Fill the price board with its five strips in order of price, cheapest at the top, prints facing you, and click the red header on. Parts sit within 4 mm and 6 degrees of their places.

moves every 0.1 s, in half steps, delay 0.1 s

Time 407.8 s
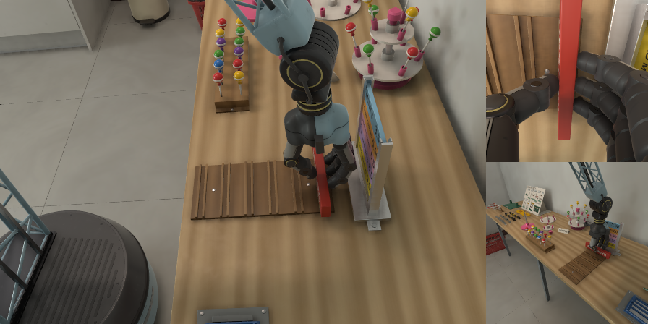C548 R519676396509600500600491498013t500481676i530517678m500517678r470517678e442517412

R500484500t500539476
R500454500
R502422500
R502400500e472432515
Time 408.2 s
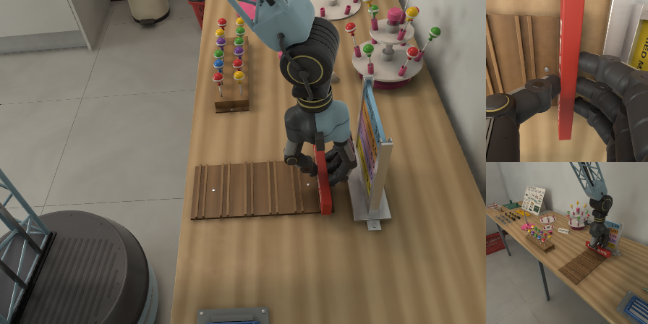C548 R519672396509600500600491498011t500483675i530517677m500517678r470517678e441514412

R510392498
R518390501
R526392499
R531392500
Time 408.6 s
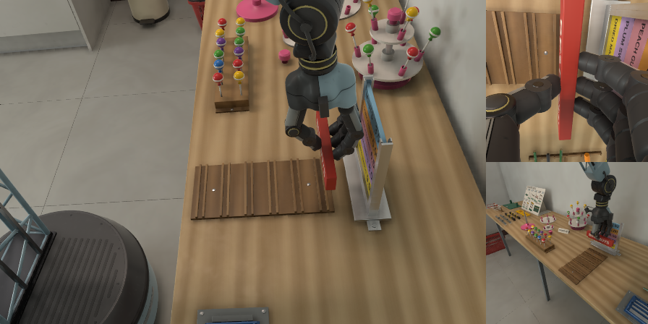C548 R521652395510600500600490498011t500483675i530517677m500517678r470517678e435501414

R533392500
R533392502
R545410500
R565438498
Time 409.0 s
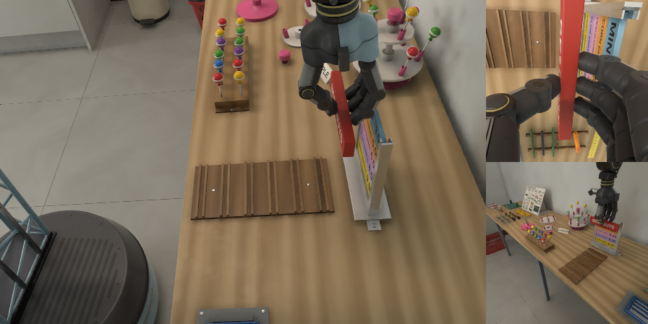C548 R527630396509600500600491498011t500483675i530517677m500517678r470517678e430492415

R571474497
R560502497
R536512499
R516508501
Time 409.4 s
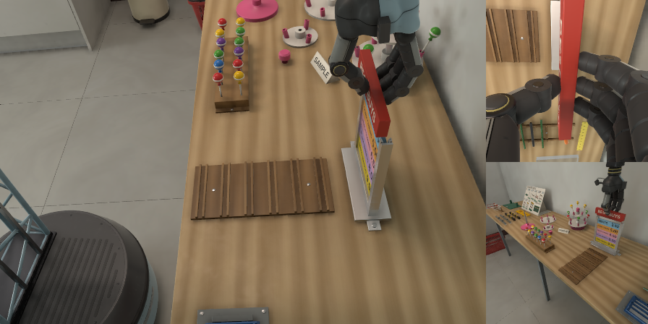C548 R541623395508600500600492498011t500483675i530517677m500517678r470517678e435500415

hold
hold
hold
R498506498
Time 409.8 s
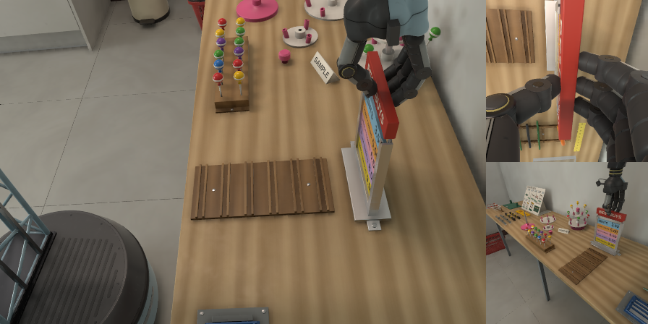C548 R542623395509600500600491498011t500483675i530517677m500517678r470517678e435501415

R498512498498498502500
R498518498
R500518500
R500518500500500502500t500537477i500478490r500476489
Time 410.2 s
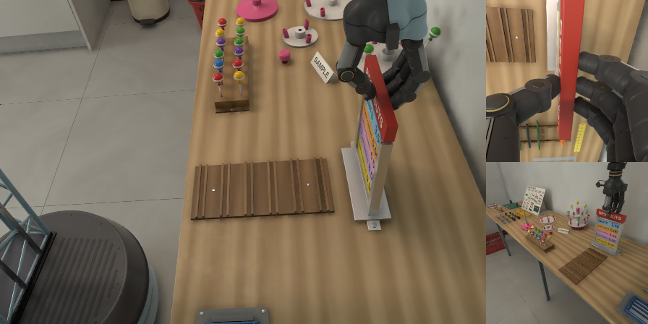C548 R542625395508600499600492499011t500483675i530517677m500517678r470517678e436502415

R500518498
R500524498
R500532498
Rt500539477i500480492r500478491
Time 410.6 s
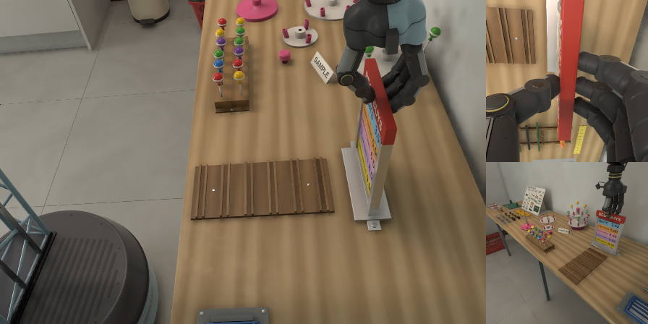C548 R542627395508600499600492499011t500483675i530517677m500517677r470517677e437504415

R500530498
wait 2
R500520498
R500510498
R500500498
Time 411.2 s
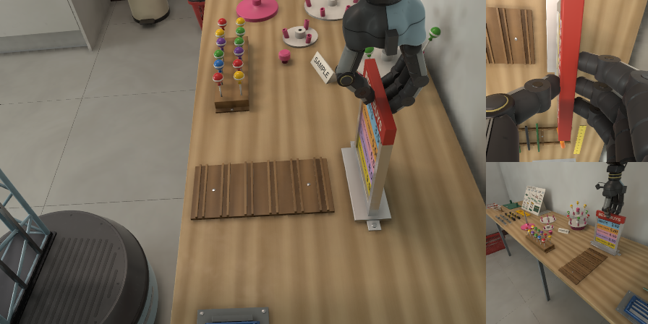C548 R542627395508600499600492499011t500483674i530517677m500517677r470517677e437504414

R500494498
R500492498
hold
hold
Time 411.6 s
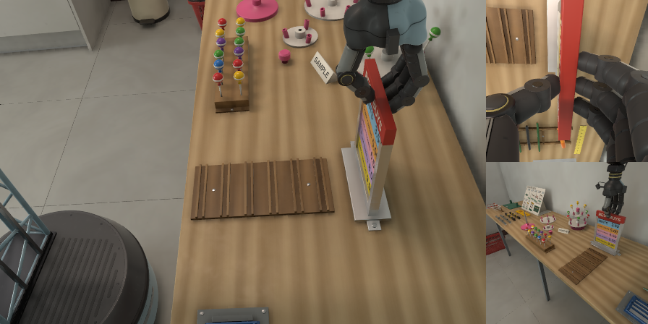C548 R542627395507600500600493499011t500482675i530517677m500517677r470517677e436503414

R500496498t500521490i500489496m500489496r500488496
Rt500500499i500499500m500499500r500499500
Rt500499500i500501500m500501500r500501500
hold
Rt500501500i500501500m500501500r500501500
Rt500500499
Rt500496499i500505499m500505499r500505499
R500496500t500490500i500510500m500510500r500510500
